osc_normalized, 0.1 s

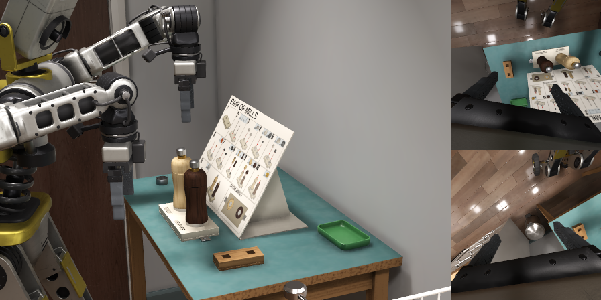R 303 -378 275, 0 0 -100, 0 100 0, 110. L 403 -14 350, 0 0 -100, 0 100 0, 110. Base. Camera 518 -1611 773, -2 95 -31, 100 1 -2

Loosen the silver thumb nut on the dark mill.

[0.000, 0.000, 0.000, 0.000, 0.000, 0.000, -1.00, 0.000, 0.000, 0.000, 0.000, 0.000, 0.000, -1.00, 0.000, 0.000, 0.084]
